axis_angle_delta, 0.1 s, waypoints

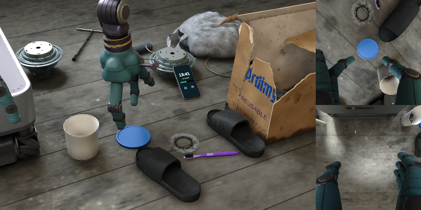R 550 43 412, 0 0 -100, 0 100 0, 202, tips 0 -119 232, 37 116 235, 0 116 235, -37 116 235. L 318 554 118, 8 8 -99, 73 -68 1, 102, tips 0 67 232, 37 -159 211, 0 -64 235, -37 -161 210. Camera 1500 35 1069, -72 38 -58, 46 89 2

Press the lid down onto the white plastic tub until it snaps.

right position: 0.0 0.0 0.0; rotation: 0.72 -0.16 0.68 0.1
left position: -0.1 1.8 -2.4; rotation: 0.81 -0.50 -0.31 4.4; gripper: 10.2; thumb: 0.0 0.0 0.0; index: 0.0 -0.6 -0.5; middle: 0.0 0.0 0.0; ring: 0.0 -0.5 -0.4
